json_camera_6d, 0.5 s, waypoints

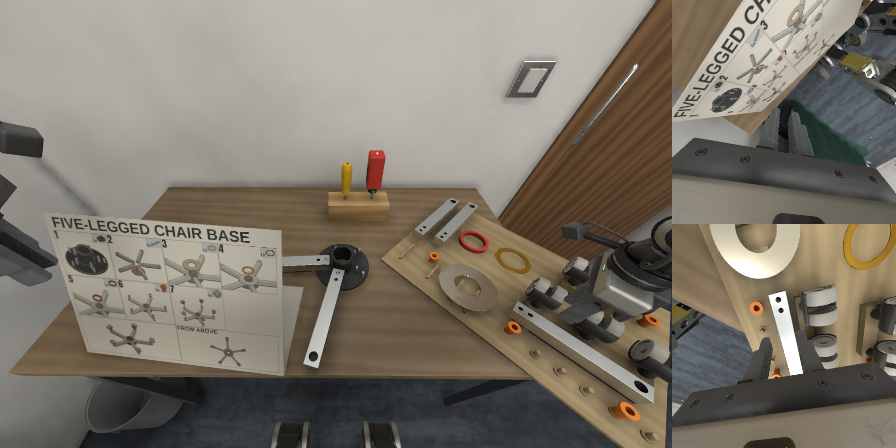R 437 155 415, 0 69 72, 73 -49 48, 35. L -360 52 268, 1 69 72, 46 64 -62, 14. Base. Head 0 46. Camera 530, 0 -69 -72
{"right": {"position": [0.437, 0.155, 0.415], "rotation": [-0.685, -0.525, 0.506, 0.729, -0.491, 0.477], "gripper": 0.035}, "left": {"position": [-0.360, 0.052, 0.268], "rotation": [0.890, -0.332, 0.313, 0.456, 0.638, -0.620], "gripper": 0.014}, "base": [0.000, 0.000, 0.000], "head": [0.001, 0.803]}

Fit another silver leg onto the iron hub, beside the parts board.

{"right": {"position": [0.438, 0.219, 0.479], "rotation": [-0.684, -0.525, 0.506, 0.729, -0.491, 0.477], "gripper": 0.035}, "left": {"position": [-0.360, 0.052, 0.268], "rotation": [0.890, -0.332, 0.313, 0.456, 0.638, -0.620], "gripper": 0.014}, "base": [0.000, 0.000, 0.000], "head": [0.001, 0.803]}
